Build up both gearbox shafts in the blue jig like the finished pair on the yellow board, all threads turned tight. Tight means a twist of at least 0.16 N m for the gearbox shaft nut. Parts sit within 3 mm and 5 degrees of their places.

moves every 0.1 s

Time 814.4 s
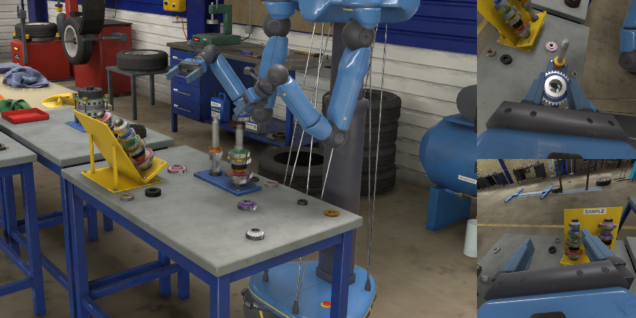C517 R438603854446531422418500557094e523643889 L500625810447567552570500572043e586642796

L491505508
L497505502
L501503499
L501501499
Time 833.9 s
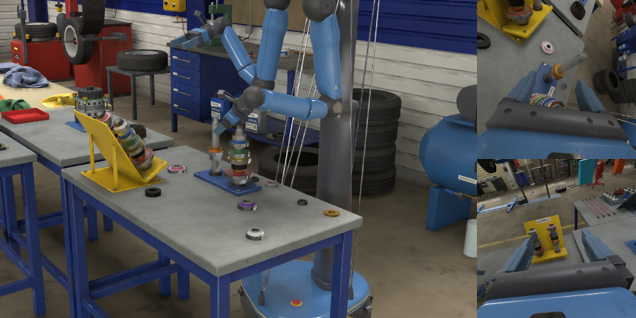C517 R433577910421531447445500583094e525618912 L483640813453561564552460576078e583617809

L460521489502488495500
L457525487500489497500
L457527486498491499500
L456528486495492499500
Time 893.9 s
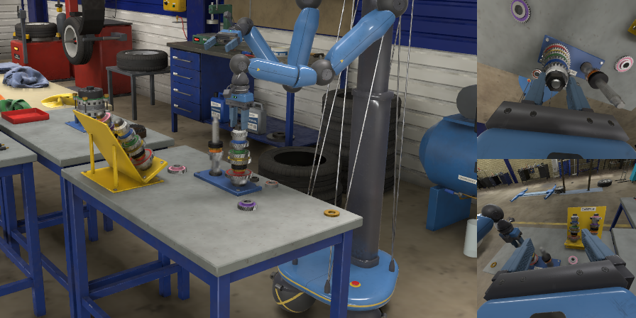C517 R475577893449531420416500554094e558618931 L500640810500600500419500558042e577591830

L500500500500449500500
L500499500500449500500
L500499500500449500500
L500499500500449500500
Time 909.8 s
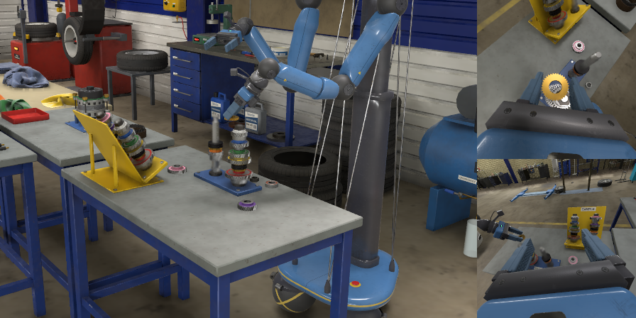C517 R475577893449531420416500554094e558618931 L489627809441578521534501594052e595604827

L476495547500497500500
L478498548501497500500
L481502546501496500500
L484505542500496501500
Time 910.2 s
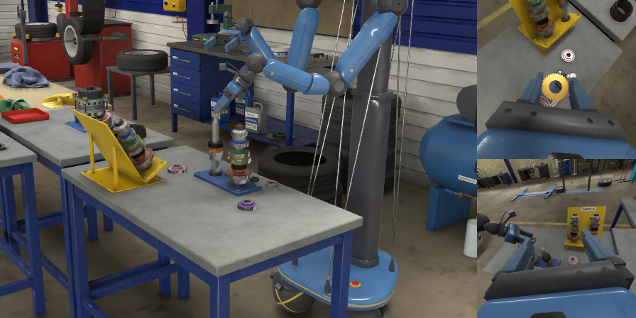C517 R475577893448531420416500554094e558618931 L479627830440578518529500596052e589602835

L488506533500496501500
L492507523500497500500
L496507512500498500500
L499506503
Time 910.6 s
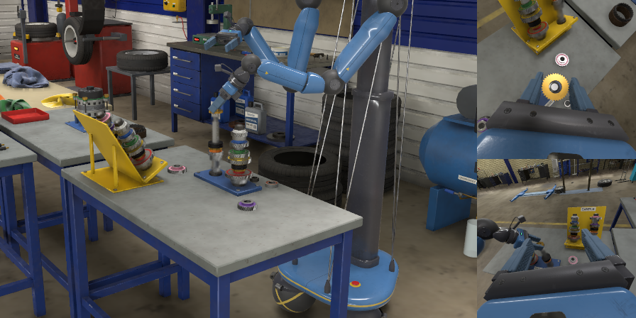C517 R475577893449531420416500554094e558618931 L474630840439578515524500597052e588602840

L501504499
hold
hold
hold
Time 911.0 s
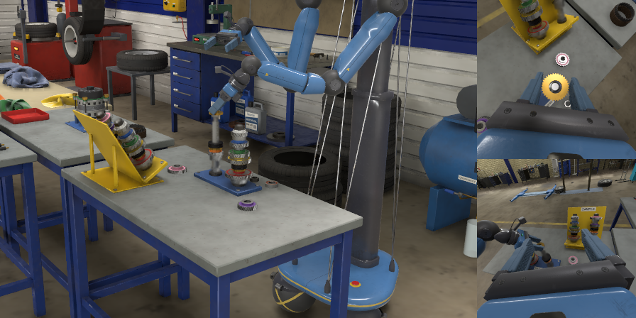C517 R475577892449531420416500554094e558618931 L475631840439578515524500597052e588602840

L500505501
L499511501
L500514500
L500514500
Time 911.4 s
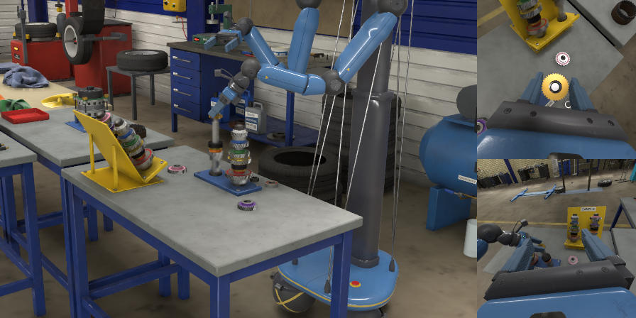C517 R475577893449531420416500554094e558618931 L474635840439578515524500597052e589602840

L501515500
L501515500
L501517500
L500520500
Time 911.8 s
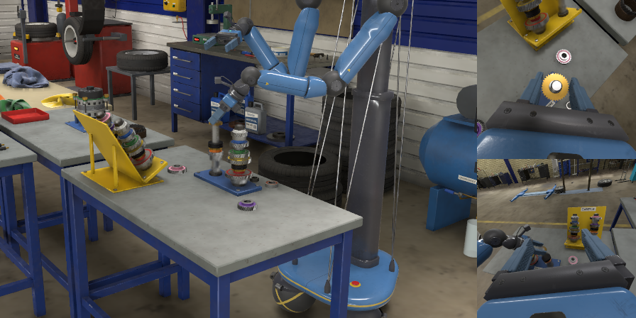C517 R475577893449531420416500554094e558618931 L474642840439577515524500597052e590603840

L500527500
L500531500
L500529500
L500523500
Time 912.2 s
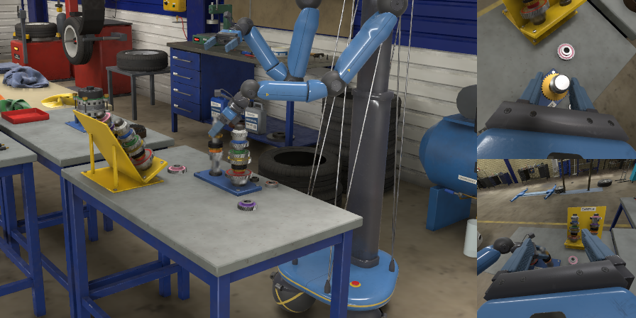C517 R475577893449531420416500554094e558618931 L474655840439578515524500597052e589603840

L500515500
L500508500500500500512
hold
hold
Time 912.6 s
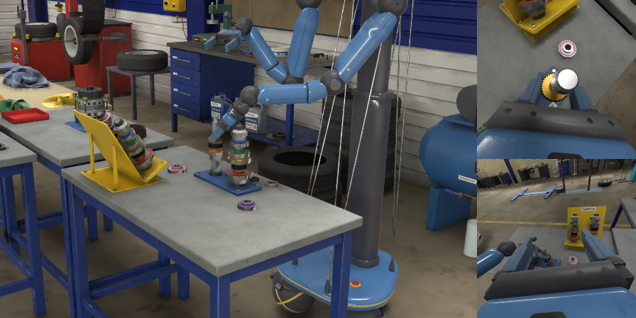C517 R475577893449531420416500554094e558618931 L474660840439578515524500597052e589602840

hold
L501500500
hold
hold
hold
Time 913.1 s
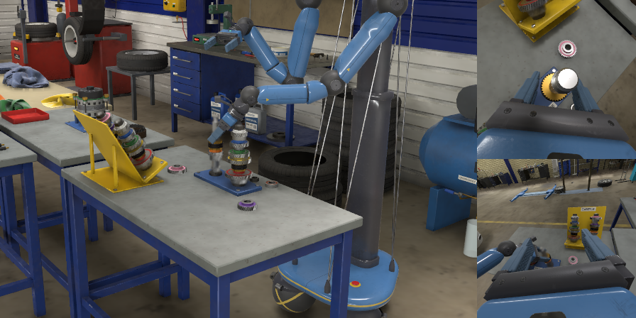C517 R475577893449531420416500554094e558618931 L474660840439578515524500597064e589602840

L505493499
L511486497
L515482495
L516480493499502499500
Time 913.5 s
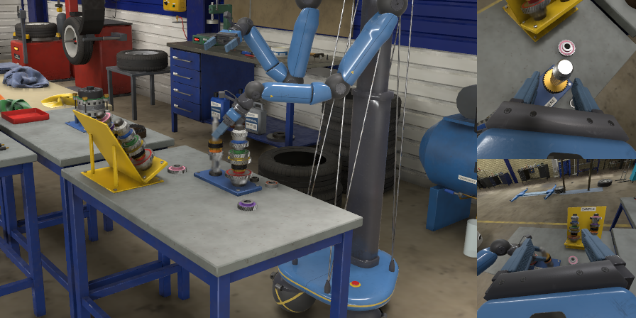C517 R475577893449531420416500554094e558618931 L478655839439578515524500597064e593605840

L514481485499505495500
L511484476500506492500
L505485467504501491500
L503488462508494491500
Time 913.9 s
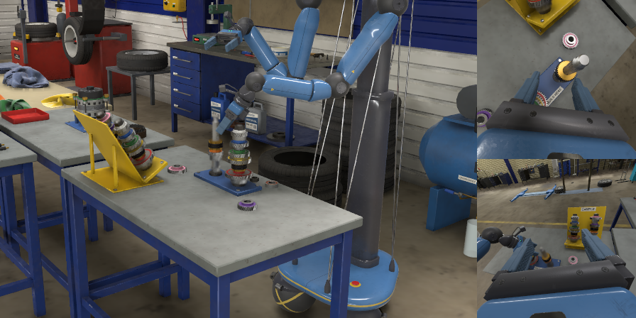C517 R475577893449531420416500554094e558618931 L483646827448583520528494596064e592604835

L502490462511490492500
L501493465511487494497
L501495467511486496500
L503498467511485496500
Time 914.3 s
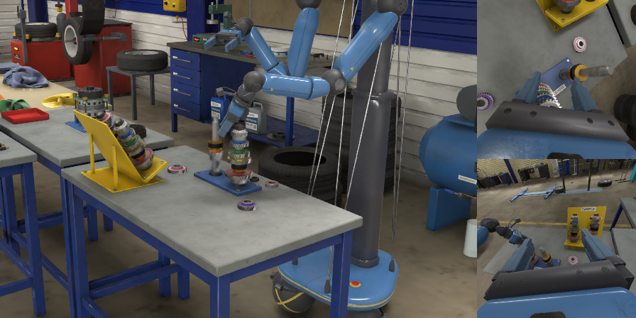C517 R475577893449531420416500554094e558618931 L484644812451584525507475597061e588599827

L505501464511485497500
L506504460510486499500
L510509455506490501500
L514513452502494503500
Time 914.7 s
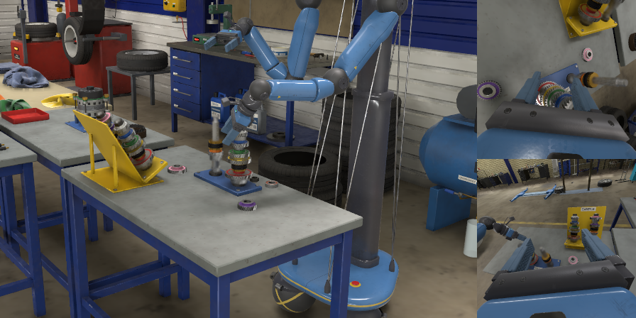C517 R475577893449531420416500554094e558618931 L488647794447581526490464593061e588597818

L518517453496499506500
L521520455491503507500
L523523459487506506500
L522522462485508506500
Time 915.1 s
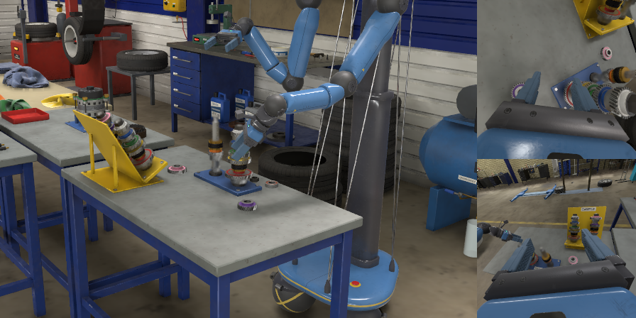C517 R475577893449531420416500554094e558618931 L497656774441579518499477597061e594598812

L519520468485508505500
L517517473486507504500
L513513480488506503500
L510509486491504502500
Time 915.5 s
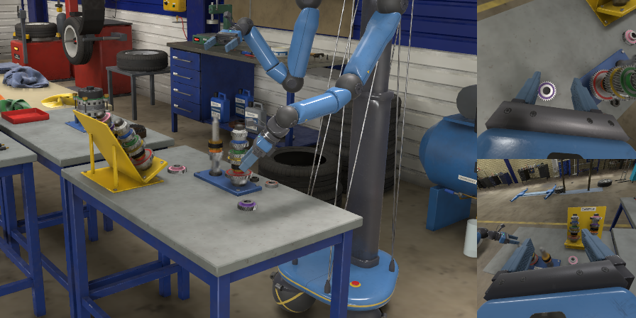C517 R475577892449531420416500554094e558618931 L504663764438578509510496599061e599600810

L507506491495503501500
L504503495497501500500
L501501498498500500500
hold
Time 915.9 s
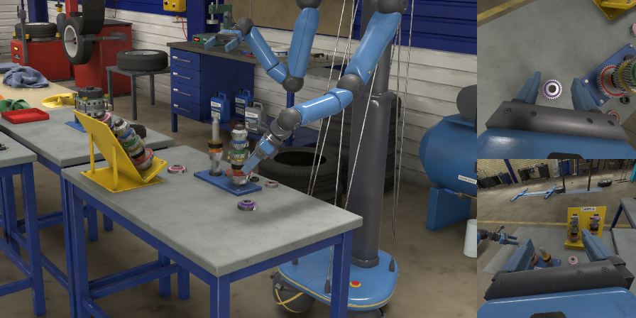C517 R475577893449531420416500554094e558618931 L505664762437578507511500599061e600601810

hold
hold
R500504500e500504500 L500504500e500504499
R500511500e500512500 L500511500e500511499
R500519500e501518500 L500518500e500518499
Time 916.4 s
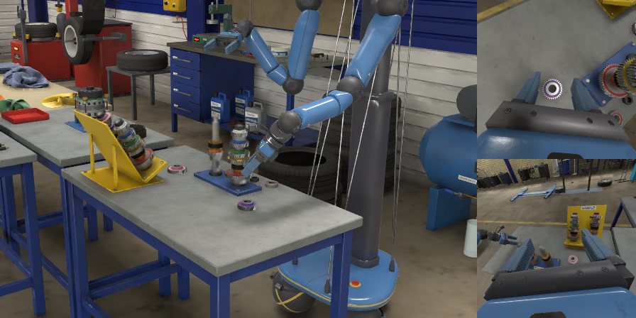C517 R475581893448531420416500554094e559620931 L505668762438578507511500599061e600603810

R500524500e504521499 L500524500e499519499
R500524500e504521499 L500524500e499519499
R501522500e502520500 L500522500e499519499
R501519500e500520500 L500519500e500520499
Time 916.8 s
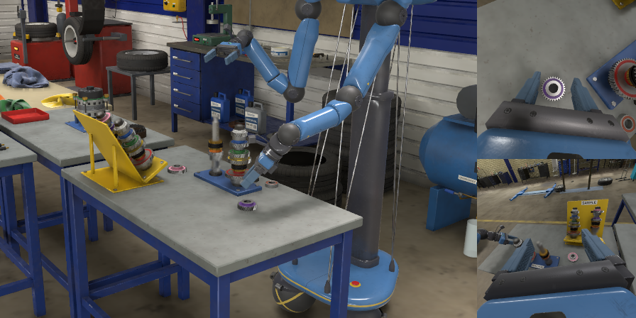C517 R475591892449531420416500554094e560629931 L505678762438578507511500599061e600611809

R500519500e499520500 L500519500e500520500
R500519500e499520500 L500518500e500520500
R500519500e500520500 L500519500e500520500
R500518500e498520500 L500518500e500520500
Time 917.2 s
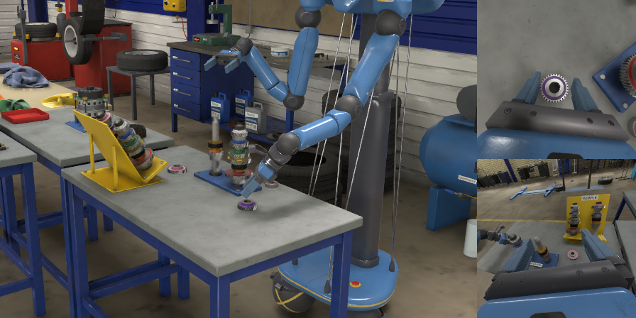C517 R475600892449531420416500554094e560638931 L505687762438578507511500599061e600620809

R500513501e494519501 L501513500e502522501
Re494511501 L501505500e502513501
R501500500 Le500503500
hold
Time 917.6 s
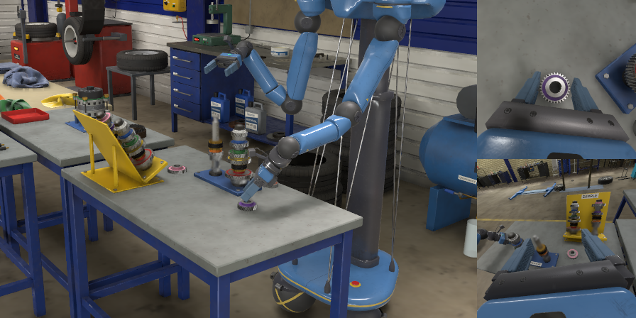C517 R475602893449531420416500554094e558643931 L505689762438578507511500599061e600626810

hold
hold
L500507501
L500512502501501500500
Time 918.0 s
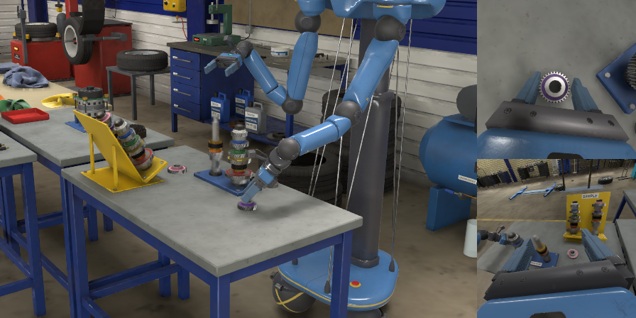C517 R475602893449531420416500554094e558643931 L505691762438578507512500599061e600625810

L500510501
L500506500
L500503500
hold
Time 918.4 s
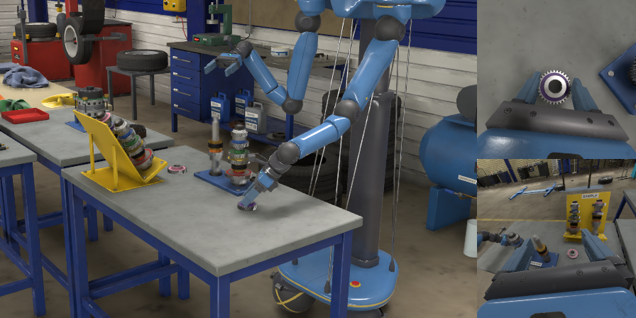C517 R475602892449531420416500554094e558643931 L505694762438578508512499599061e599624808

hold
L501500500500500500460
L501500500500500500460
L500500500500500500460
L500500500500500500460
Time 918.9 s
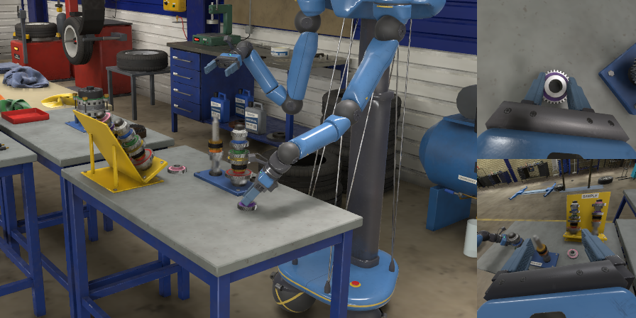C517 R475602892449531420416500554094e558643931 L505694762438578508512499599043e599624808

L500500501500500500460
L500500501500500500490
L500500501500500500490
L500500500500500500490
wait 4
L500492500
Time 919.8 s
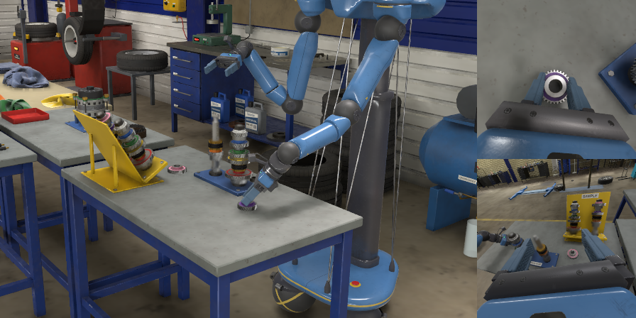C517 R475602893449531420416500554094e558643931 L506693762438578508512499599043e599624808

L499483501
L495475504500501501500
L492471510500504501500
L487467516500506500500
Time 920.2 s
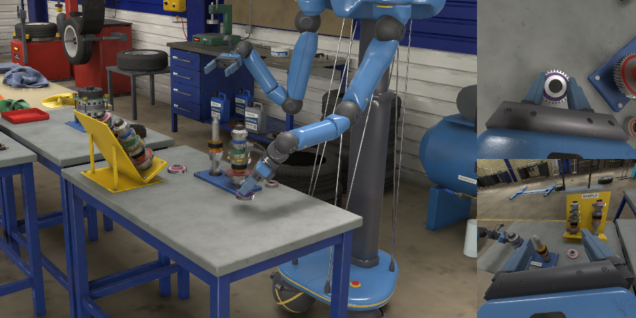C517 R475602892449531420416500554094e558643931 L503683765438578511516499599043e600626810

R500500501 L481464522500507500500
L478462526500507500500
L478461528500506501500
L478462530500506501500
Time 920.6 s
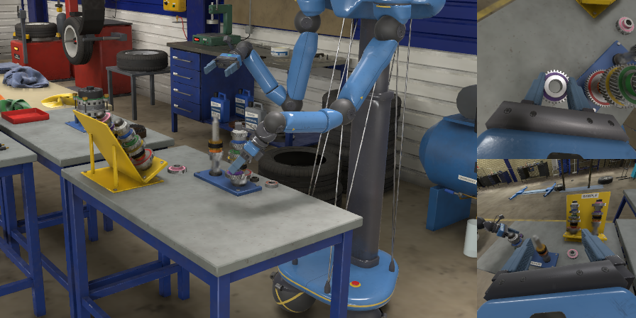C517 R474602892449531420416500554094e558643931 L493667777439578516526499597043e595624813

L478464532500506500500
L479463533500505500500
L480463534500504501500
L481465535500503501500
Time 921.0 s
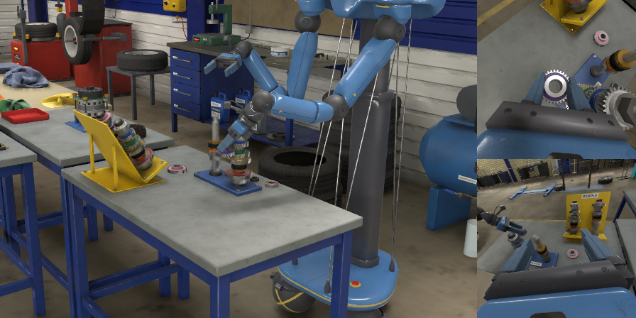C517 R475602892449531420416500554094e558643931 L484652791440578521532500595043e589621816

L483466536500503501500
L486467538500503500500
L488468540500503500500
L491468542500503500500
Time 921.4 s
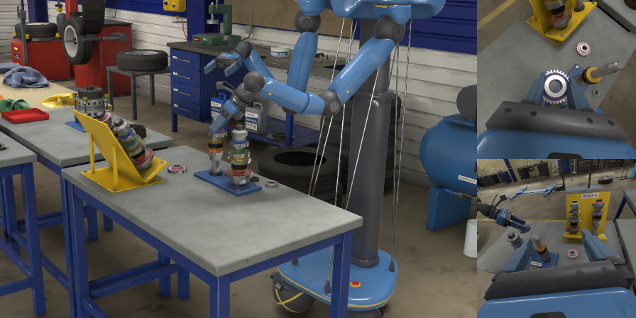C517 R475602892449531420416500554094e558643931 L477638808441578523536500593043e583619822

L494471543
L495474545500502501500
L497477546
L498482544
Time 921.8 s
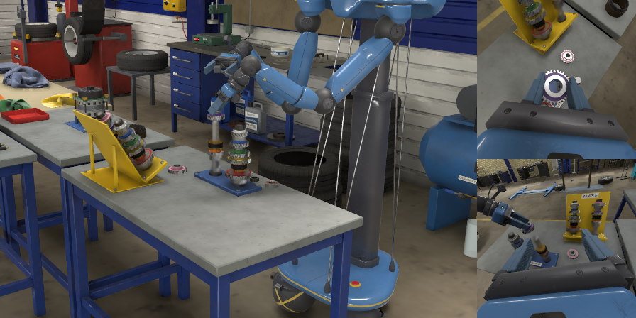C517 R475602893449531420416500554094e558643931 L475627828442578524538500592043e579618830

L499488540
L500494532501499500500
L501499523
L501503511
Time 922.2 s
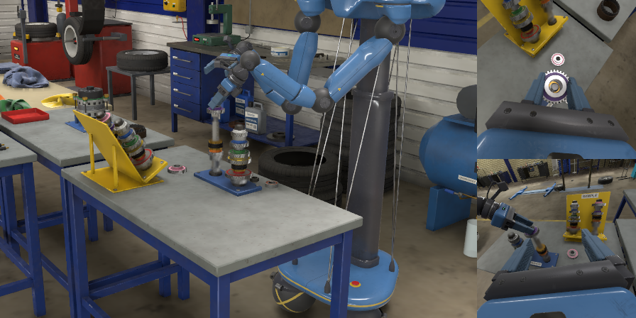C517 R475602893449531420416500554094e558643931 L475626841442578524538500593043e579618836

L501504503
L501502499
hold
L500499500
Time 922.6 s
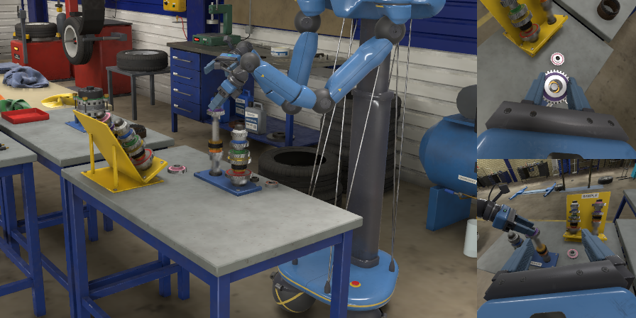C517 R475602892449531420416500554094e558643931 L475627840442578524538499593043e579619837

hold
L501499500
L501503500499499500500
L501509500
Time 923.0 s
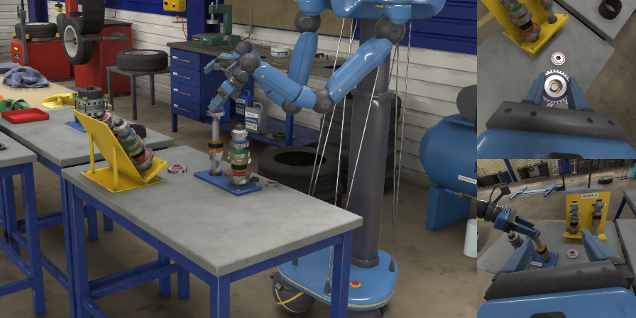C517 R475602893449531420416500554094e558643931 L475629840442578523537500593043e579619837

L501513501
L501513500
L501513500
L501513500
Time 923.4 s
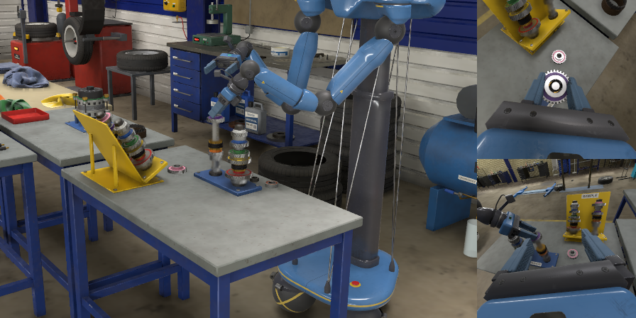C517 R475602893449531420416500554094e558643931 L475635840442578523537500593043e582621837

L501515500
L501518500
L501524500
L501528500
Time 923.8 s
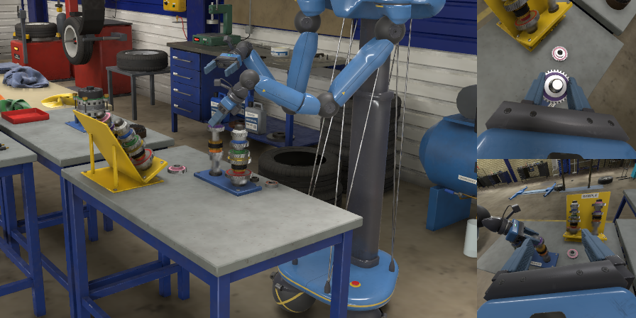C517 R475602893449531420416500554094e558643931 L475645841442578523537500593043e584623838

L501526500
L501520500
L501512500
L500507500500500500512
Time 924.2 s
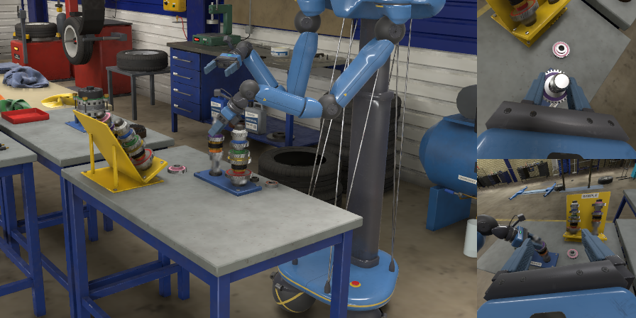C517 R475602893449531420416500554094e558643931 L475654841442578523537500593043e586625838

hold
hold
hold
hold
hold
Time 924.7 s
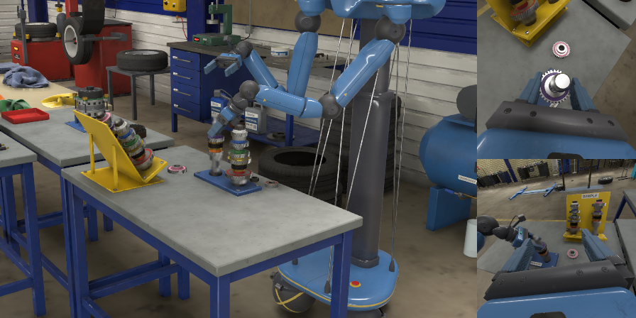C517 R475602893449531420416500554094e558643931 L475654841441578523537500593055e586625838

L505494498
L511487496
L516481493500501501500
L520477491500502502500
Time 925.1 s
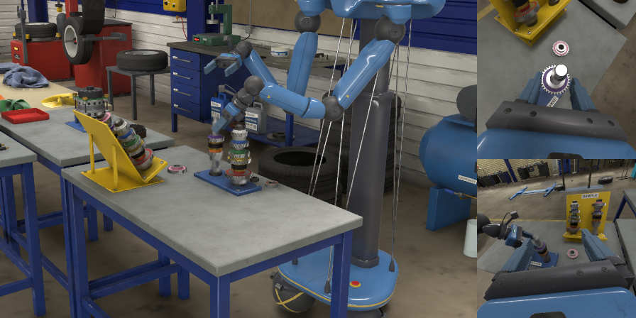C517 R475602893449531420416500554094e558643931 L480647838441577523538501593055e589627838

L526475486499504504500
L531476482499507506500
L535476479498508507500
L538477477497508507500
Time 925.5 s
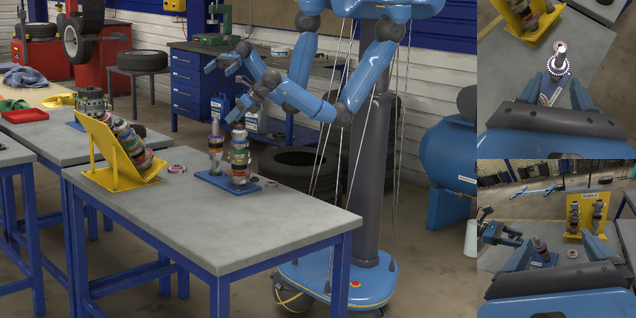C517 R475602893449531420416500554094e558643931 L492638832437573527545506589055e597632834

L540479475497506507500
R501501500500500500460 L540481473498504507500
R502507497500499499460 L541485472500501505500
R503514493501498498460 L541488471501498503500
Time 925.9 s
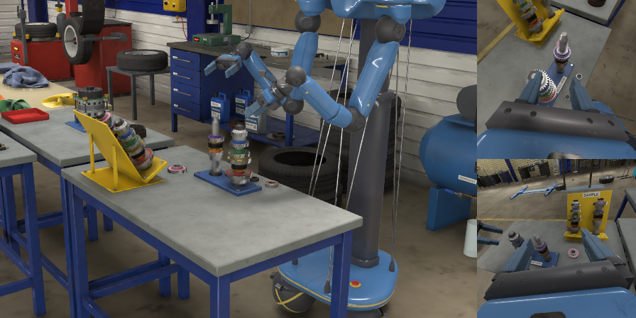C517 R475604892450532420415501553089e559643931 L512629819431567528548513587055e609637831

R505523489502496496500 L541490471502496502500
R508531486502495495472 L541492470503494502500
R510538482503494494500 L541494469504493501500
R511543480504493494500 L542494469504491501500
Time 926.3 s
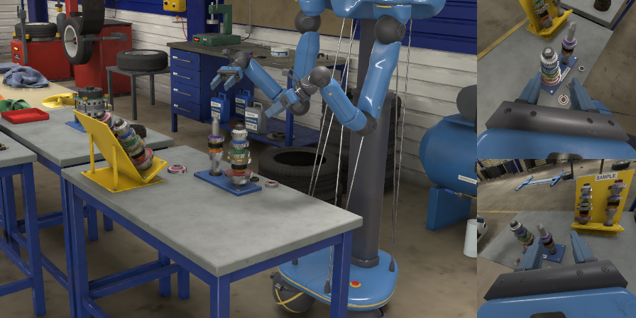C517 R479619885459539417411506546054e566643929 L530625806427564524539510591055e619640830

R511545479504493495500 L542494468503489501500
R512546480504493495500 L542495469503489500500
R512546480505493496500 L542496469504488500500
R512546480505493497500 L542496468503486500500
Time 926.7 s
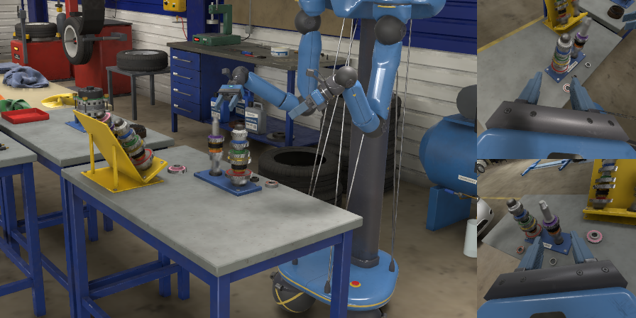C517 R484640875471547416407509537054e574644929 L549623792423562514522506597055e628641831

R513546480506493497500 L543496468503485500500
R513546481507492498500 L543496468503484501500
R512545481507492499500 L543496468502484501500
R513546482507492500500 L543496468502483500500
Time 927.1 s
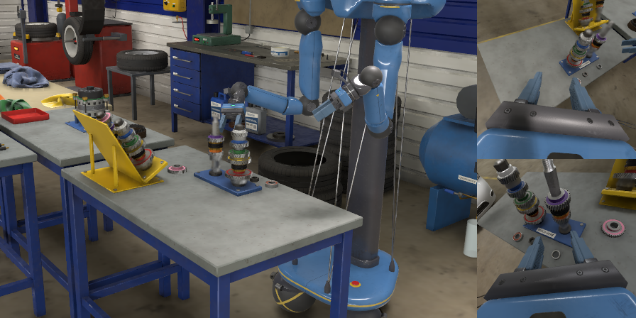C517 R489660867482555419404508526054e577643930 L568621779420561498499503600055e635642833

R513546483507492501500 L544496468502482501500
R512546483507492502500 L544496469501482501500
R510543485508493502500 L541496471501483501500
R509538489508494502500 L537496474501484501500
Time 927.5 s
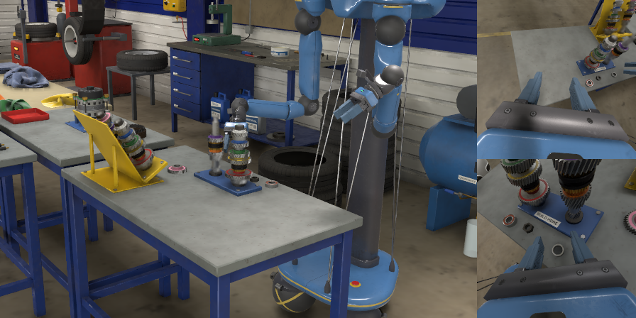C517 R494680860490564424401503516054e576643930 L587619767422559479474500596055e639643834

R506530493505495502500 L530497480500487501500
R504522496503497502500 L522498485500491501500
R502514498 L514498490500494500500
R500508500 L508499494
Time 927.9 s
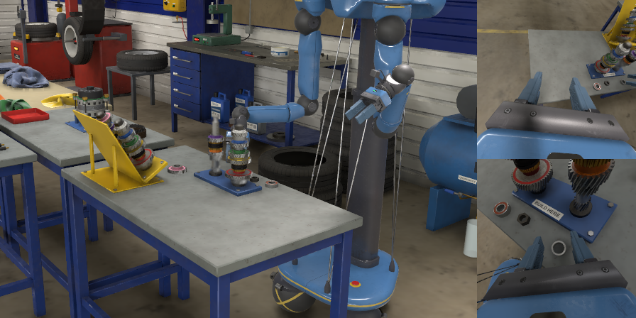C517 R496689858491567426401500512054e576643930 L595618761425559469462500593055e640643833

L503500498500498500500
hold
L500500500500500500500
hold
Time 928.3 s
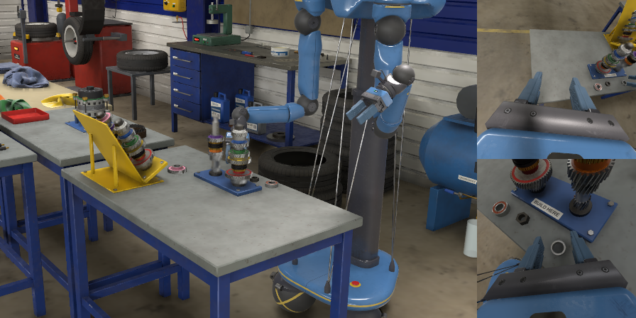C517 R496689858491567426401500512054e576643930 L596619761425559469461500592055e640643833

R500501500
R501506500
R502512500
R501515500
